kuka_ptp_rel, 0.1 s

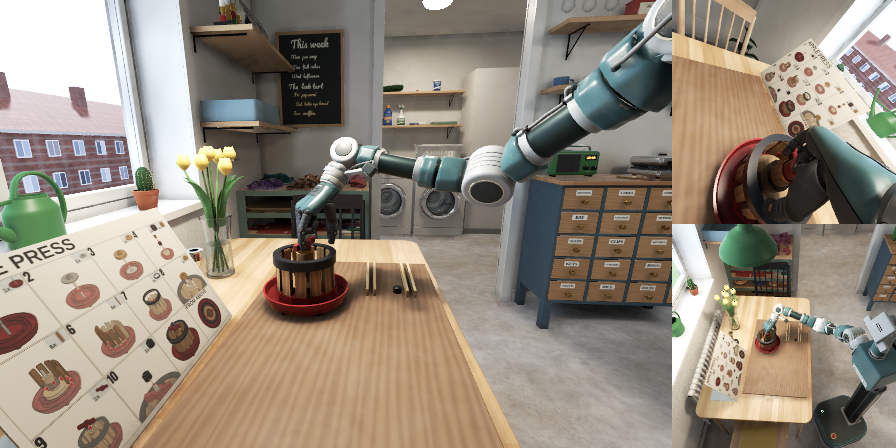R joints 8 52 30 63 70 -81 -61, 434 -605 913, 1 1 -100, 94 35 1, 44, tips 16 5 124, 16 85 126, 7 44 74, -10 40 66, -22 40 59. Torso joints 769. Base. Camera 595 98 1136, -28 -93 -24, -96 29 -1

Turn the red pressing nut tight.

PTP_REL {A1 2.20, A2 0.54, A3 -1.40, A4 -2.56, A5 -0.09, A6 0.18, A7 -1.18}
GRIP(37.7)
SET_thumb({thumb_x -0.5, thumb_y 0.9, thumb_z 0.0})
